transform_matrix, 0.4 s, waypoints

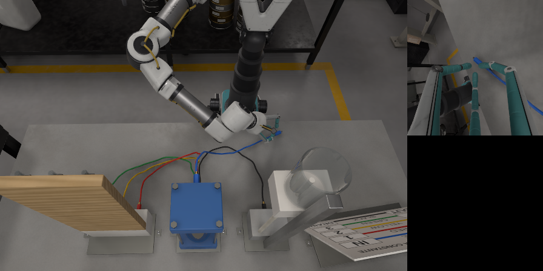R 414 66 823, -31 59 -74, 34 -66 -67, 20, tips 0 -17 199, 14 8 200, -14 8 200. Base. Camera 980 -195 1738, -50 -2 -87, -4 100 0
matrix: 0.887 0.341 -0.312 0.414 0.462 -0.661 0.591 0.066 -0.005 -0.668 -0.744 0.823; gripper: 0.020; thumb: 0.000 -0.017 0.199; index: 0.014 0.008 0.200; middle: -0.014 0.008 0.200
base: 0.000 0.000 0.000

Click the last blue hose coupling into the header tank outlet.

matrix: 0.887 0.342 -0.312 0.413 0.462 -0.662 0.589 0.067 -0.005 -0.667 -0.745 0.820; thumb: 0.000 -0.016 0.199; index: 0.014 0.009 0.200
